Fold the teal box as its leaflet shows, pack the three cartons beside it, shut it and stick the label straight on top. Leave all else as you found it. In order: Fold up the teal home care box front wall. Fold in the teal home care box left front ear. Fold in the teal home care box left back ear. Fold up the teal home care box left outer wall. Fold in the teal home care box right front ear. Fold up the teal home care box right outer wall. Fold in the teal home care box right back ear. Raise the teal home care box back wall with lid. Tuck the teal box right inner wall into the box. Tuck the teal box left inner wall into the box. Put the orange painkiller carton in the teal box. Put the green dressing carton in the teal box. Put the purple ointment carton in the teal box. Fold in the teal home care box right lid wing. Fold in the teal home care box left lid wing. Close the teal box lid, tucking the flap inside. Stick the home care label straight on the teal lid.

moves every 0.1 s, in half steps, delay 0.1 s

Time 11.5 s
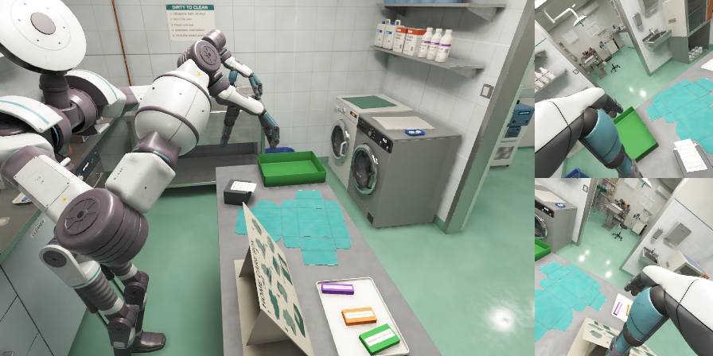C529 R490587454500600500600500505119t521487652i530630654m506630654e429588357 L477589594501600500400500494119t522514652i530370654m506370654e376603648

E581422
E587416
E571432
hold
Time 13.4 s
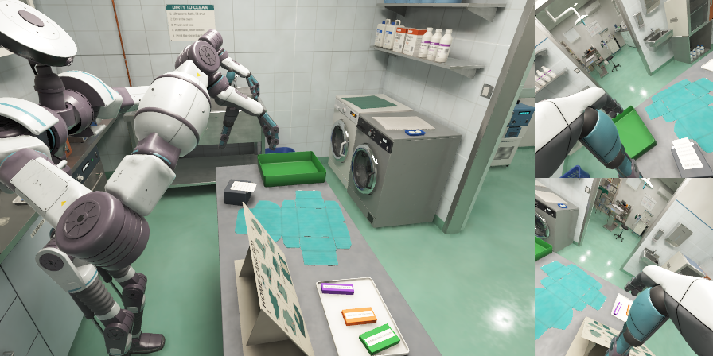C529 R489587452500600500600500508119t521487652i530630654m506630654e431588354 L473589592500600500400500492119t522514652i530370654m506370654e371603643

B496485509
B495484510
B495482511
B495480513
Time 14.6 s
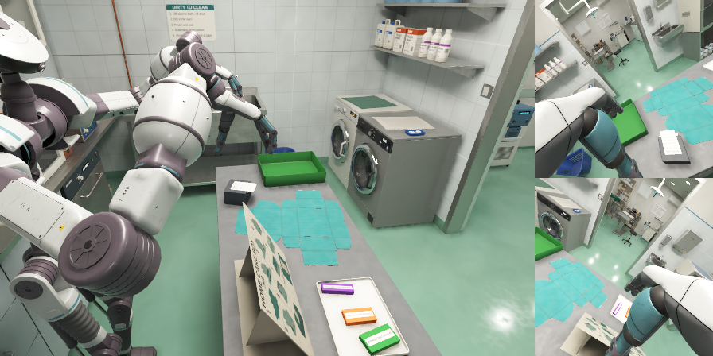C529 R488587442500600500598500521119t521487652i530630654m506630654e442588338 L453589579501600500402501479119t522514652i530370654m506370654e346603617

B491468520
B491467520
B491466521
B491465522
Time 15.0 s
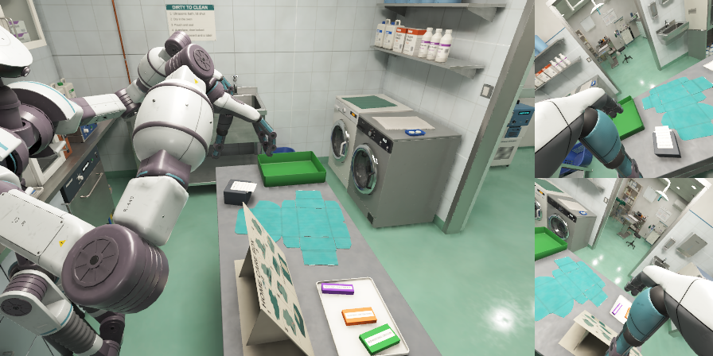C529 R487586437500600500596500527119t521487652i530630654m506630654e448588330 L444589571501600500404501473119t522514652i530370654m506370654e334603603

B491464522
B491463522
B490463523
B490462524
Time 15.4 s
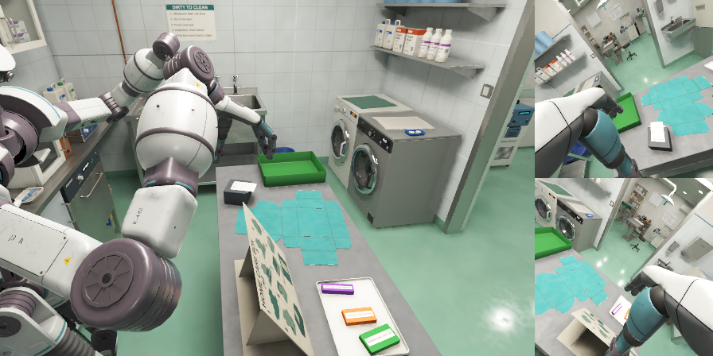C529 R487587432500600500594500533119t521487652i530630654m506630654e456588322 L435589563501600500406501467119t522514652i530370654m506370654e323603586

B490461524
B490461524
B489460525
B489460525
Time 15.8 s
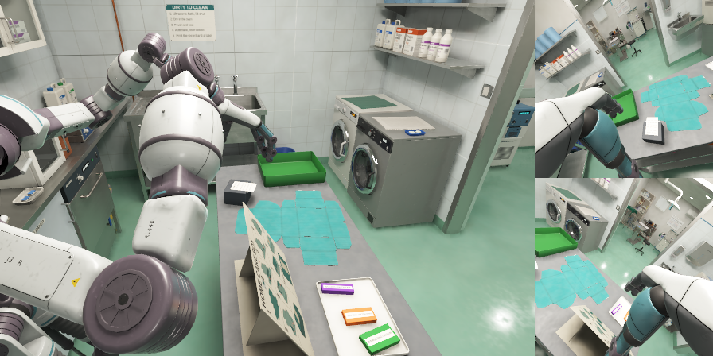C529 R487587426500600500592500540119t521487652i530630654m506630654e464588314 L425589553501600500408501460119t522514652i530370654m506370654e312603568

B490460525
B490459525
B489459525
B489459525
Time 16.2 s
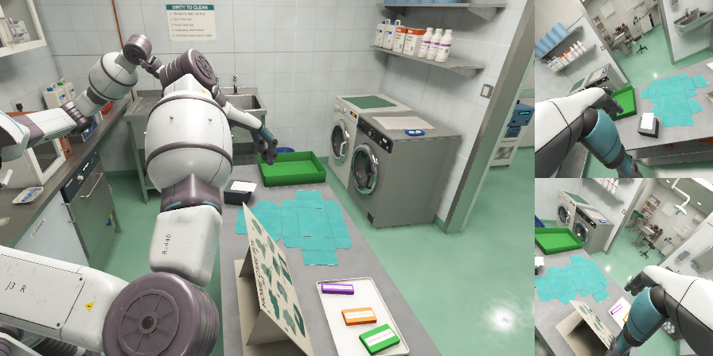C529 R488587420500600500588500547119t521487652i530630654m506630654e474588307 L417589542501600500412501453119t522514652i530370654m506370654e303603548

B489459525
B489459526
B490460525
B490460525
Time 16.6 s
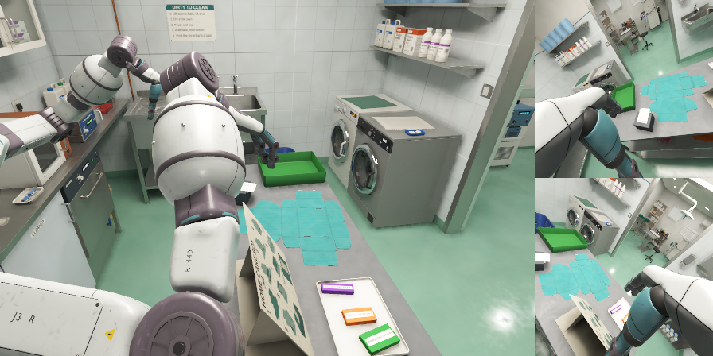C529 R489586414500600500584500554119t521487652i530630654m506630654e484588300 L408589529501600500416501446119t522514652i530370654m506370654e294603527

B490460525
B489460525
B489461524
B490461524
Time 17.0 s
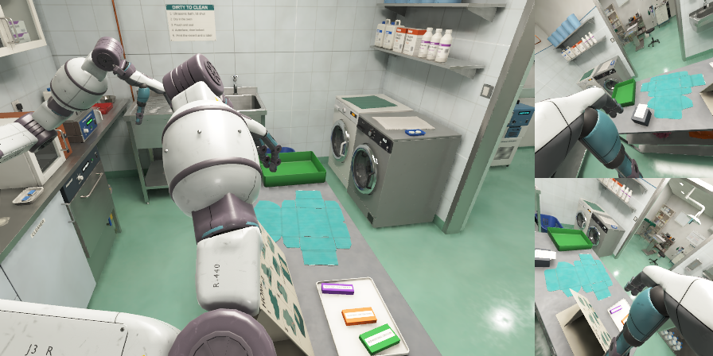C529 R491587408500600500580500560119t521487652i530630654m506630654e494588295 L402589518501600500420501440119t522514652i530370654m506370654e288603507

B490462524
B490462523
B490463522
B491464522
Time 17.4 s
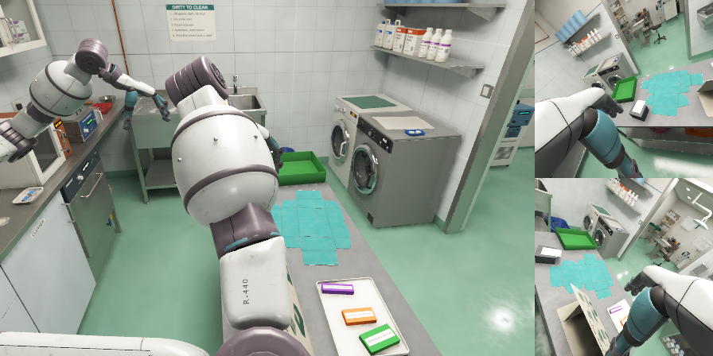C529 R493587403500600500576500566119t521487652i530630654m506630654e504588290 L396589506501600500425501434119t522514652i530370654m506370654e283603487

B491465522
B491466521
B491467521
B491468520
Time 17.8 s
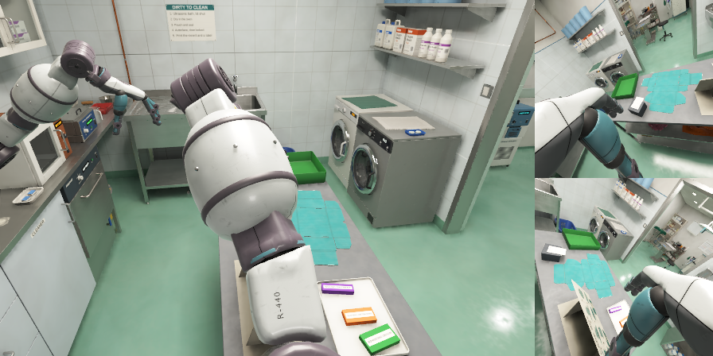C529 R495587398500600500571500570119t521487652i530630654m506630654e513588286 L392589494501600500429501429119t522514652i530370654m506370654e280603468

B492469519
B492470518
B492471518
B493473517
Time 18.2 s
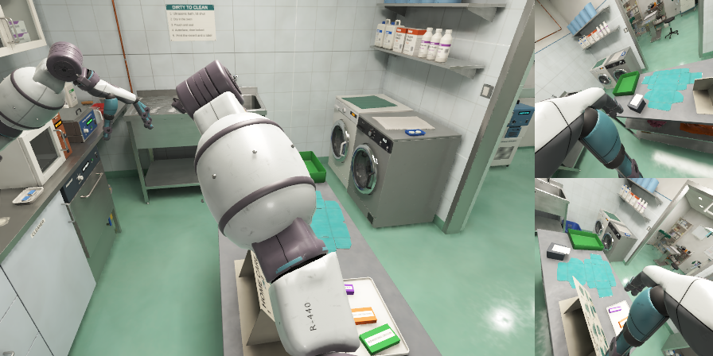C529 R497587395500600500567500574119t521487652i530630654m506630654e520588284 L389589485501600500433501426119t522514652i530370654m506370654e279603456

B493474516
B493475515
B494477514
B495479514
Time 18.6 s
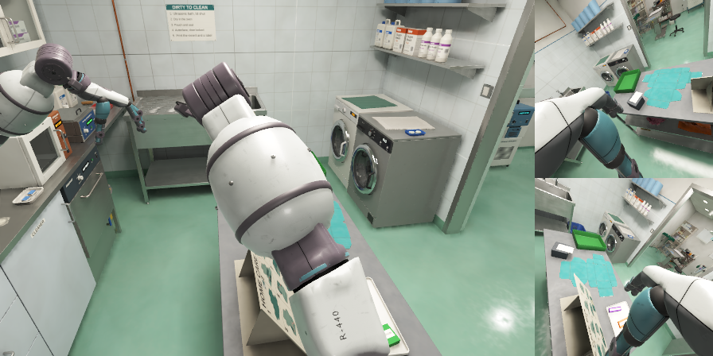C529 R498587391500600500564500577119t521487652i530630654m506630654e527588282 L386589477501600500436501423119t522514652i530370654m506370654e278603441

B495480513
B495481512
B495483510
B495485509
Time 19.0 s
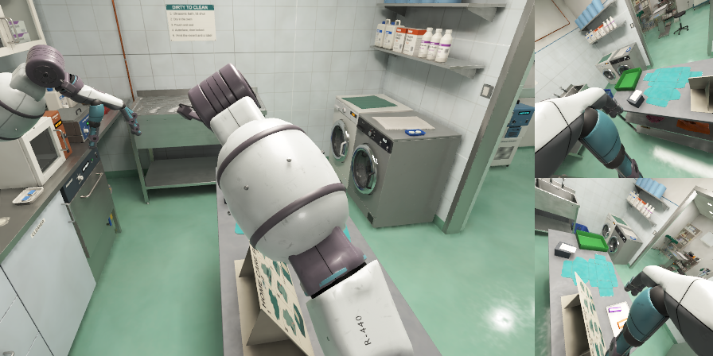C529 R500587389500600500560500580119t521487652i530630654m506630654e534588280 L385589470501600500440501420119t522514652i530370654m506370654e278603428

B496486508
B497488508
B497490507
B497491505
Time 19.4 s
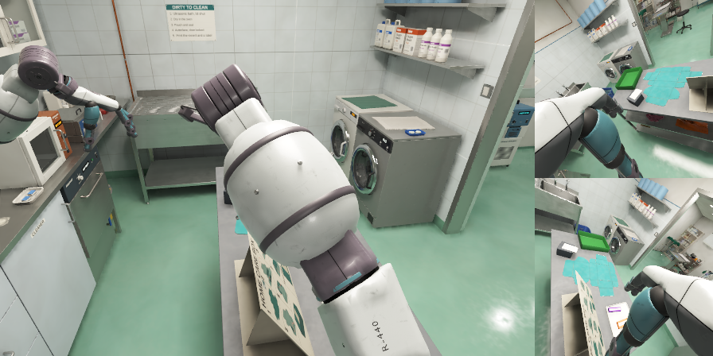C529 R501587387500600500559500581119t521487652i530630654m506630654e538588280 L384589465501600500442501419119t522514652i530370654m506370654e278603421

B498493504
B499495503
B499496502
hold
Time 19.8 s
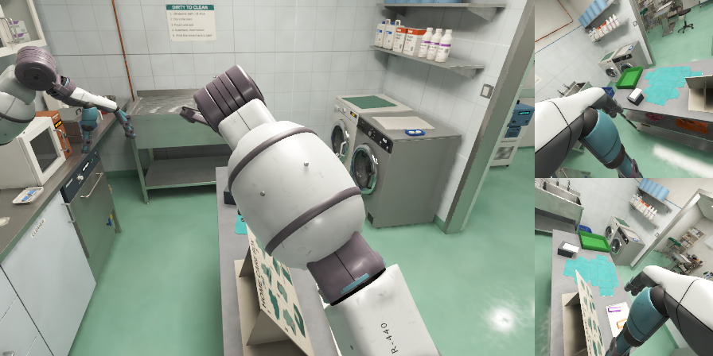C529 R502587386500600500558500582119t521487652i530630654m506630654e540588279 L384589463501600500442501418119t522514652i530370654m506370654e279603418

B500499501
B500499501
B500497502
B500494503
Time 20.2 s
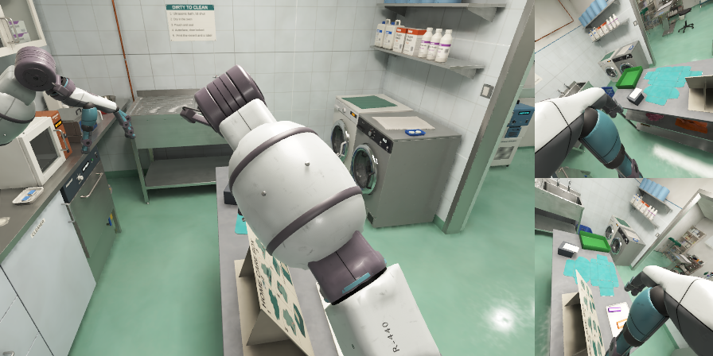C529 R502587387500600500557500582119t521487652i530630654m506630654e540588279 L383589463501600500443500418119t522514652i530370654m506370654e279603417

B500492504
B499491505
B499489506
B500487507
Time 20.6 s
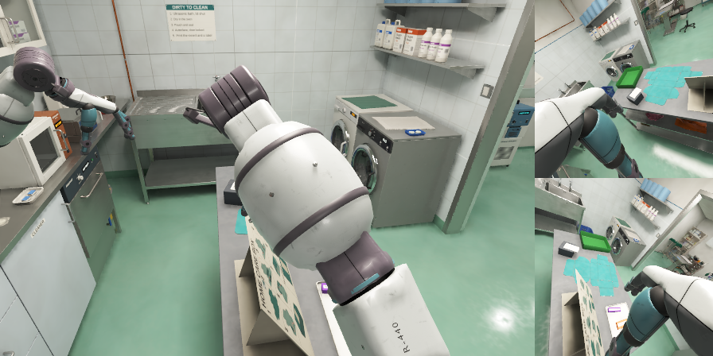C529 R504587386500600500556500583119t521487652i530630654m506630654e543588279 L384589460501600500444500417119t522514652i530370654m506370654e280603413

B500485508
B499484508
B499482509
B499481510
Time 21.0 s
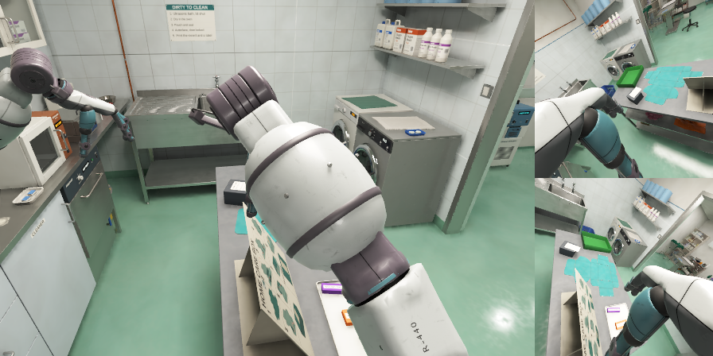C529 R507587385500600500554500584119t521487652i530630654m506630654e549588279 L385589457501600500446500416119t522514652i530370654m506370654e282603407

B499479512
B500477512
B500476513
B499475513
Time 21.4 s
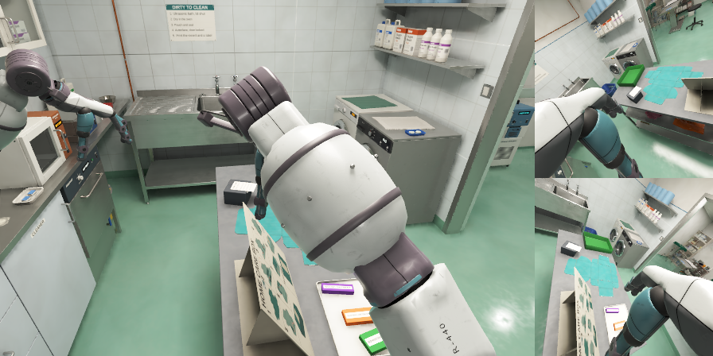C529 R510586384500600500551500586119t521487652i530630654m506630654e557588280 L386589451501600500449501414119t522514652i530370654m506370654e286603397

B499473514
B499471515
B499470516
B499469517
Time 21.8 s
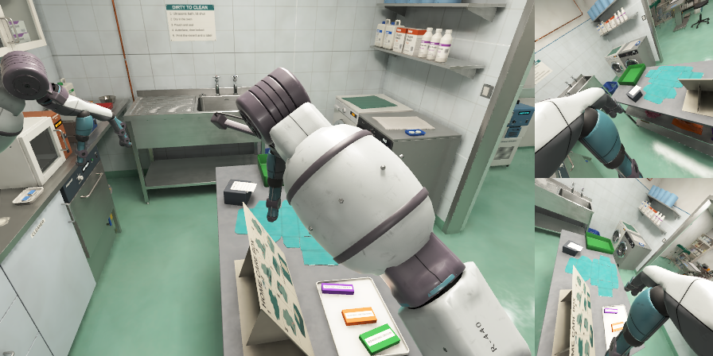C529 R516586382500600500547500588119t521487652i530630654m506630654e567588280 L389589443501600500453501412119t522514652i530370654m506370654e291603385

B499468517
B499467517
B499466518
B499465519
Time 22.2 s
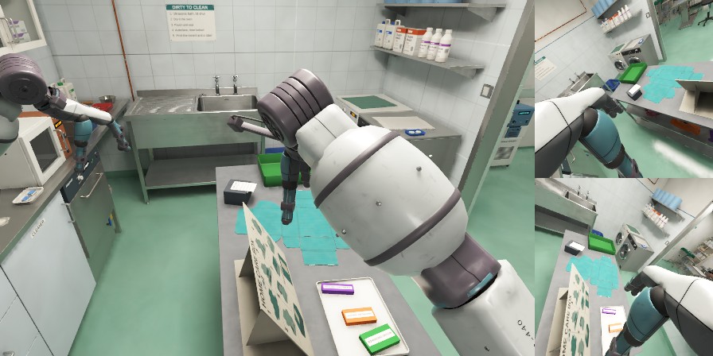C529 R521587381500600500543500590119t521487652i530630654m506630654e575588281 L392589436501600500457501410119t522514652i530370654m506370654e295603375

B499464519
B499464520
B499463520
B500462520
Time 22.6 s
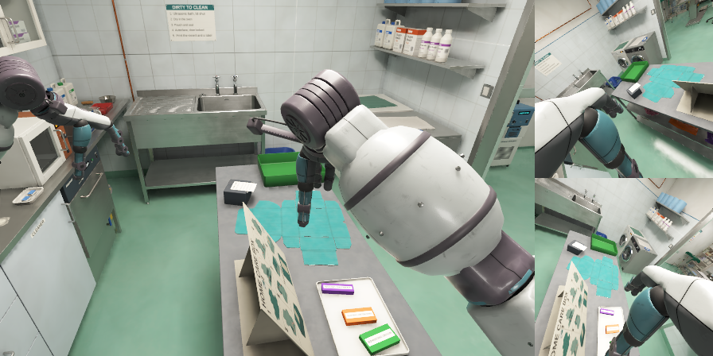C529 R528587380500600500537500593119t521487652i530630654m506630654e588588284 L395589427501600500463501407119t522514652i530370654m506370654e302603361

B500461520
B499460521
B499460521
B499460522
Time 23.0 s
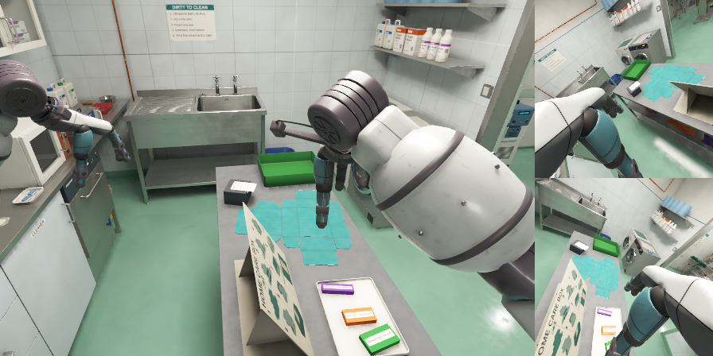C529 R536587379500600500531500595119t521487652i530630654m506630654e605588288 L401589417501600500469500405119t522514652i530370654m506370654e314603342

B499460522
B499460522
B499460521
B499459521
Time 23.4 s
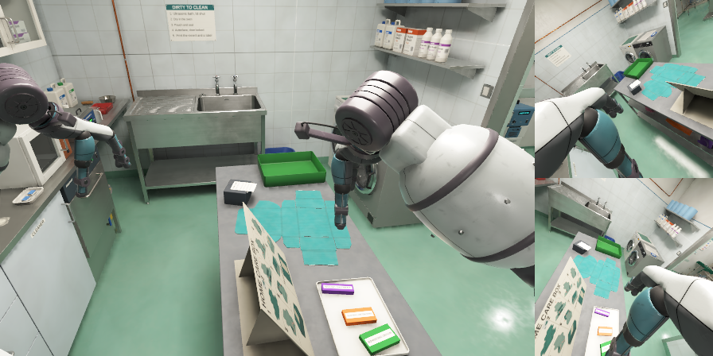C529 R544587379500600500524500597119t521487652i530630654m506630654e618588293 L406589408501600500476501403119t522514652i530370654m506370654e324603328

B499459521
B499459522
B499460522
B499461521
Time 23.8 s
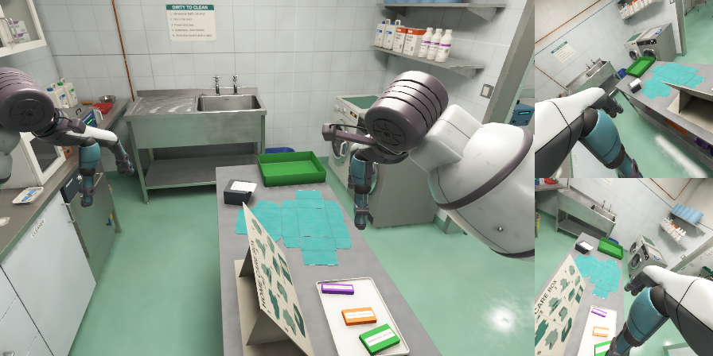C529 R552587379500600500518500598119t521487652i530630654m506630654e631588298 L412589399501600501482501402119t522514652i530370654m506370654e336603313

B499461520
B499461521
B499461521
B499462520
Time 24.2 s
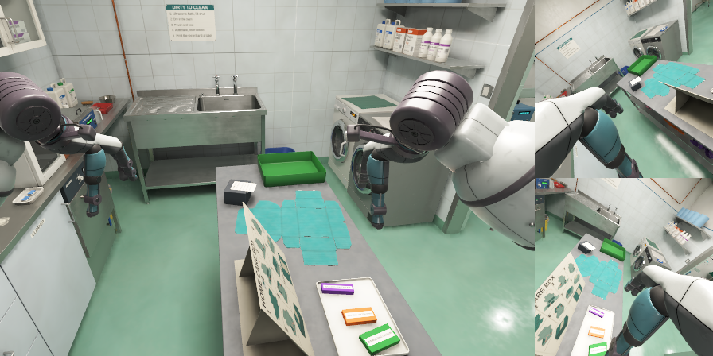C529 R559587380500600500511500599119t521487652i530630654m506630654e644588304 L418589391501600500489501401119t522514652i530370654m506370654e348603300

B499463519
B499464519
B499465519
B499466519
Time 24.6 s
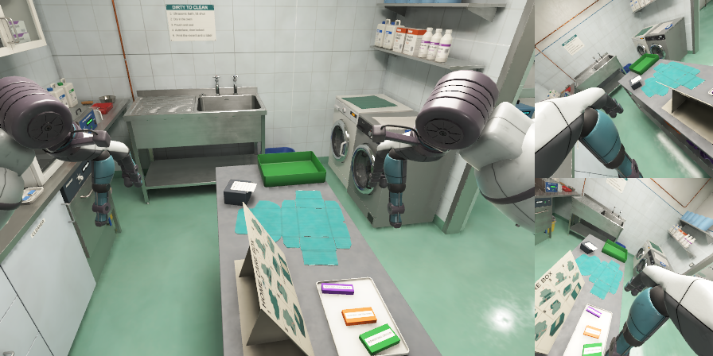C529 R566587381500600500506500600119t521487652i530630654m506630654e655588310 L425589383501600501495501400119t522514652i530370654m506370654e360603289

B499467518
B499468517
B499469516
B499470516
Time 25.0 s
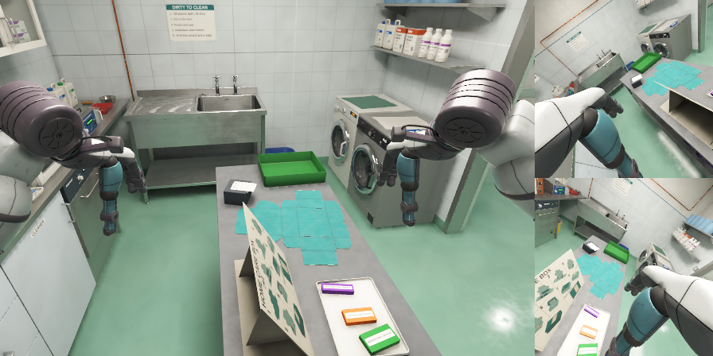C529 R572587382500600500500500600119t521487652i530630654m506630654e665588316 L431589377500600501500501400119t522514652i530370654m506370654e371603280

B499471515
B499472514
B500474514
B500476513
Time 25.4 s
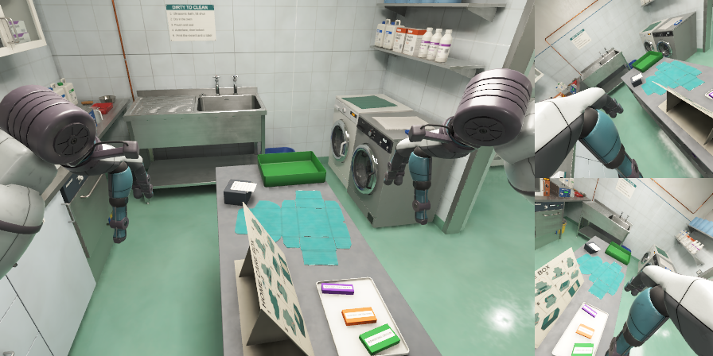C529 R577587384500600500496500600119t521487652i530630654m506630654e673588322 L437589372500600501504501400119t522514652i530370654m506370654e381603272

B499477512
B499478511
B499480511
B499482510
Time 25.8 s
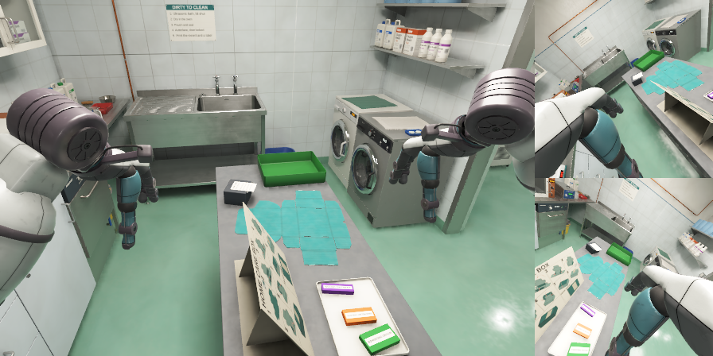C529 R581587385500600500493500600119t521487652i530630654m506630654e677588325 L441589369500600501508501400119t522514652i530370654m506370654e388603268

B500484509
B500485508
B499487507
B499489506
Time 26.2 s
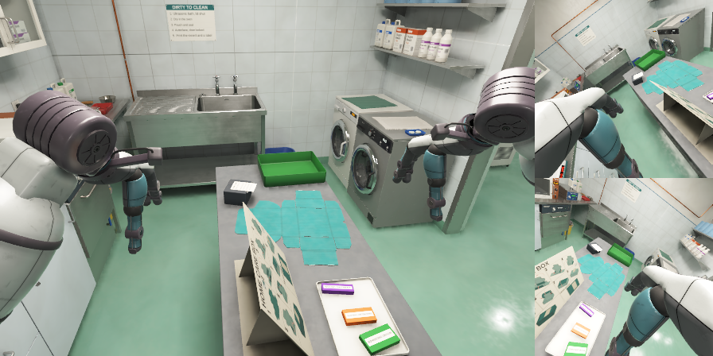C529 R584587386500600500490500599119t521487652i530630654m506630654e683588330 L444589366500600501510500401119t522514652i530370654m506370654e395603263

B500490505
B500492504
B500494503
B500496502
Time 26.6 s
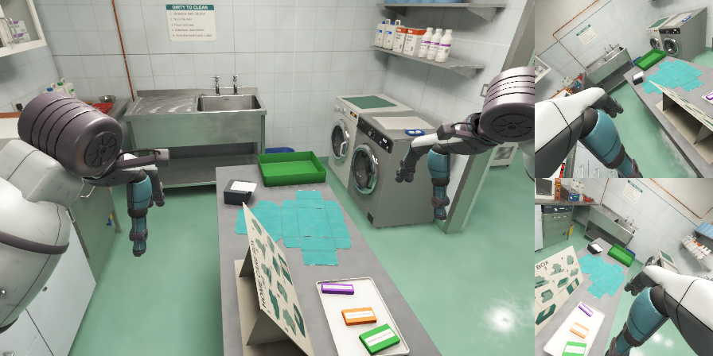C529 R585587386500600500488500599119t521487652i530630654m506630654e685588332 L446589365500600501512501401119t522514652i530370654m506370654e398603261

B500497502
hold
B500499501
B500497501
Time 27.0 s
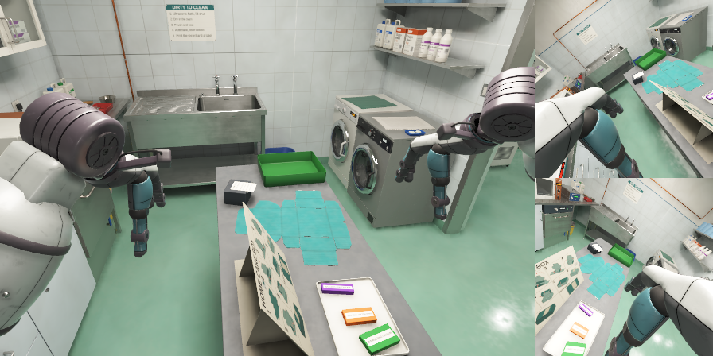C529 R585587387500600500488500599119t521487652i530630654m506630654e685588332 L446589364500600501512501401119t522514652i530370654m506370654e399603261

B500495503
B500493504
B500491505
B501489506
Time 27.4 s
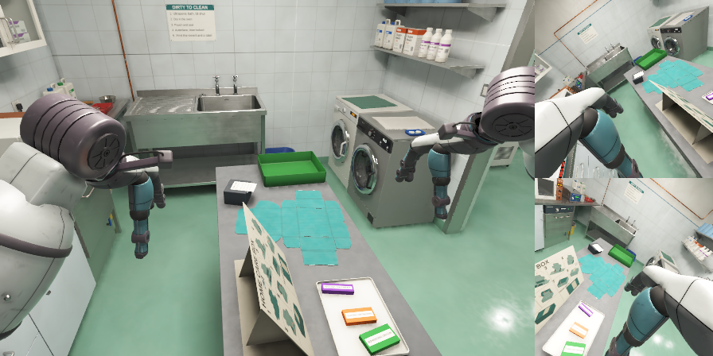C529 R586587387500600500487500599119t521487652i530630654m506630654e687588334 L447589364500600501513500401119t522514652i530370654m506370654e401603259

B501488507
B501486508
B501484509
B501482510
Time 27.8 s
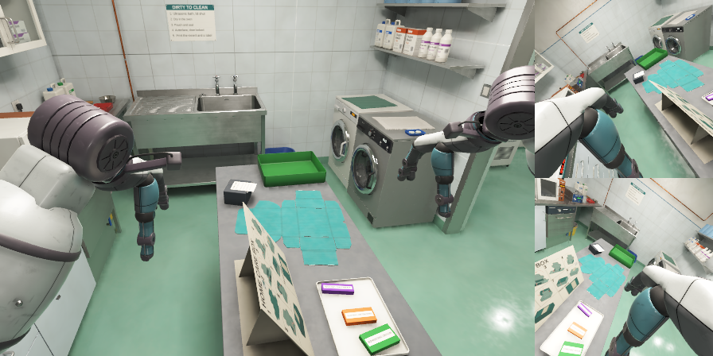C529 R588587389500600500485500599119t521487652i530630654m506630654e690588338 L450589362500600501516500401119t522514652i530370654m506370654e407603256

B501481511
B501479512
B501478513
B501476514
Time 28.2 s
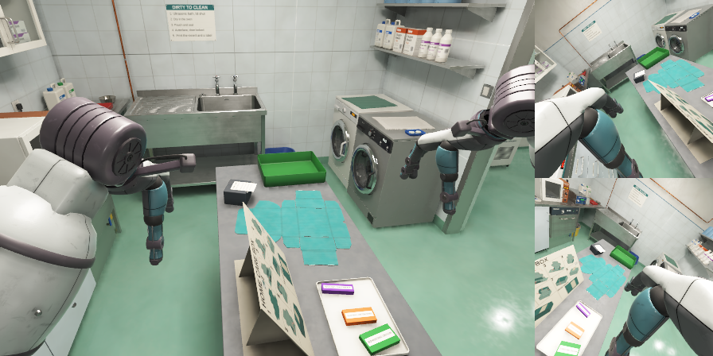C529 R592587391500600500481500598119t521487652i530630654m506630654e695588344 L454589359500600501519501402119t522514652i530370654m506370654e415603252

B502475514
B502473515
B502472516
B501470517
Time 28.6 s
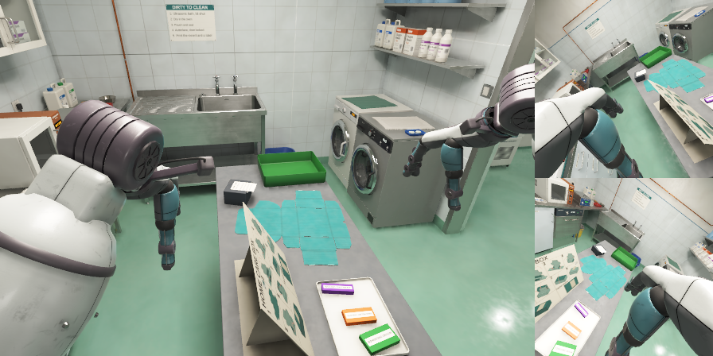C529 R595587394500600500477500597119t521487652i530630654m506630654e700588350 L459589357500600501523501403119t522514652i530370654m506370654e422603249

B502469518
B502468519
B502467519
B502466519
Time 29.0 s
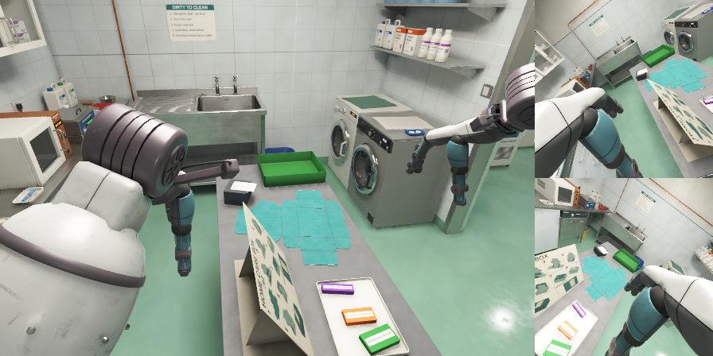C529 R600587399500600500471500596119t521487652i530630654m506630654e708588363 L466589353500600501529501404119t522514652i530370654m506370654e438603242

B502465520
B502464521
B503463521
B503463521
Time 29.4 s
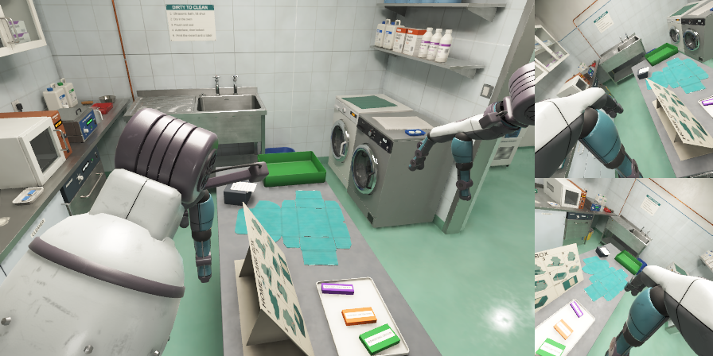C529 R604587404500600500465500594119t521487652i530630654m506630654e714588375 L474589349500600501535501406119t522514652i530370654m506370654e453603237

B502462522
B502461522
B503461523
B503460523
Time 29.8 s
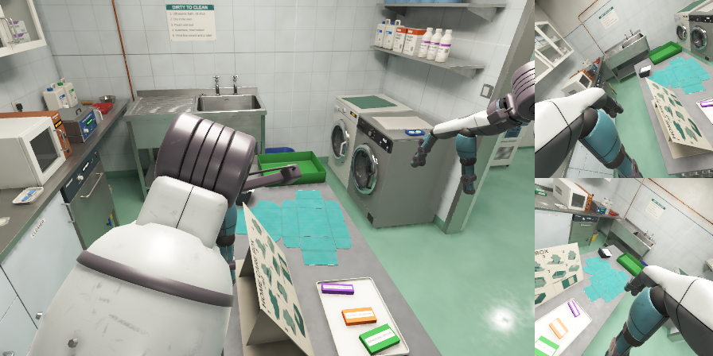C529 R609587409500600500459500591119t521487652i530630654m506630654e721588388 L483589346500600501541501409119t522514652i530370654m506370654e469603233

B503460523
B502460523
B502460523
B503459523
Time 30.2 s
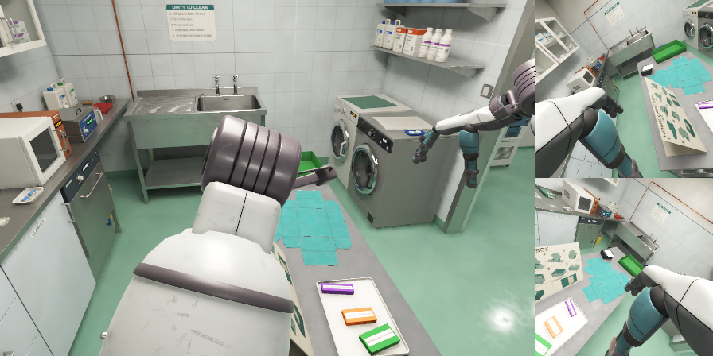C529 R613587416500600500452500588119t521487652i530630654m506630654e726588402 L492589344500600501548501412119t522514652i530370654m506370654e486603230

B503459523
B503460523
B503460523
B503460523
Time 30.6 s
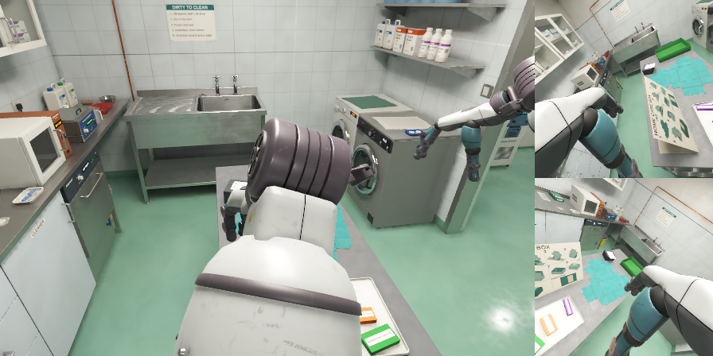C529 R617587423500600500446500584119t521487652i530630654m506630654e731588417 L501589342500600501554501416119t522514652i530370654m506370654e503603228

B502460523
B502461523
B503462522
B503462522
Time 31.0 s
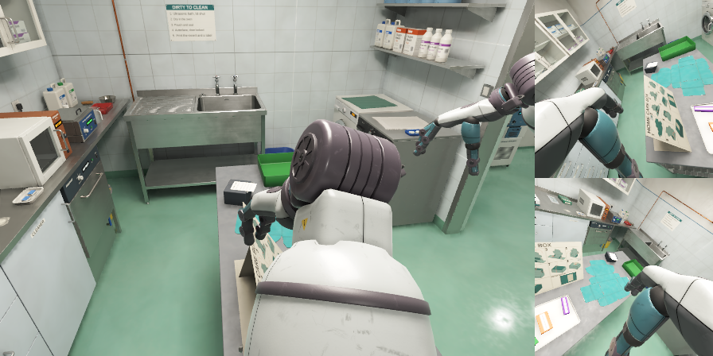C529 R621586429500600500441500580119t521487652i530630654m506630654e734588431 L511589341500600501560501420119t522514652i530370654m506370654e521603227

B502463521
B502463521
B502464520
B502465520
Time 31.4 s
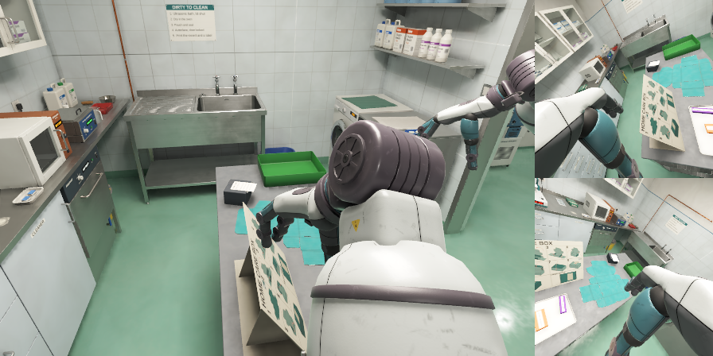C529 R623587436500600500435500576119t521487652i530630654m506630654e737588445 L519589340500600501565501424119t522514652i530370654m506370654e537603228

B502466520
B502467519
B502469518
B502470517
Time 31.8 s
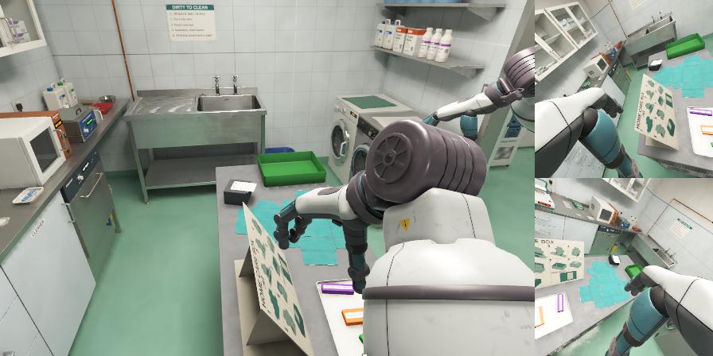C529 R625587441500600500432500573119t521487652i530630654m506630654e738588455 L526589340500600501569501427119t522514652i530370654m506370654e548603228

B502471517
B502472516
B502473515
B501475514
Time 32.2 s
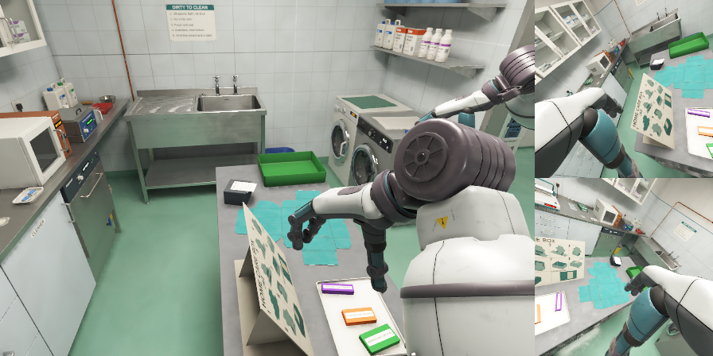C529 R627587447500600500428500569119t521487652i530630654m506630654e738588468 L533589341500600501572501431119t522514652i530370654m506370654e563603230

B501477514
B501478513
B501479512
B501481511
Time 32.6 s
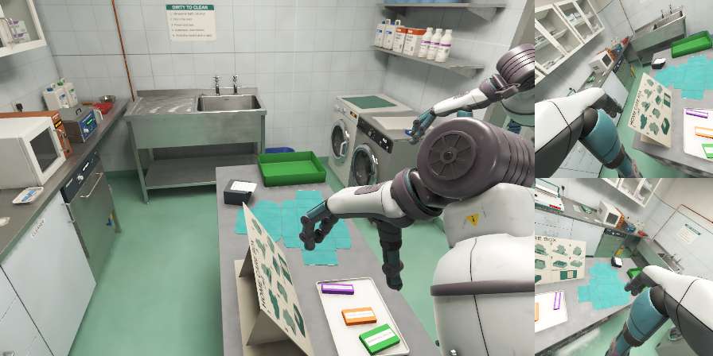C529 R628587450500600500425500566119t521487652i530630654m506630654e738588475 L538589341500600501575501434119t522514652i530370654m506370654e570603232

B501483510
B501485508
B501486507
B501488507
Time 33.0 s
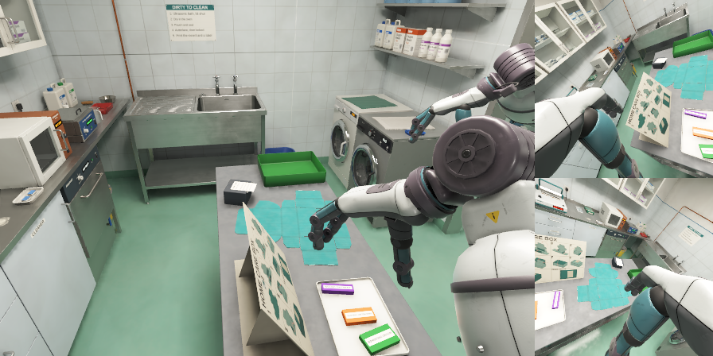C529 R628587454500600500423500564119t521487652i530630654m506630654e738588483 L542589342500600501577501436119t522514652i530370654m506370654e579603234

B501490506
B500492505
B500493504
B500495503
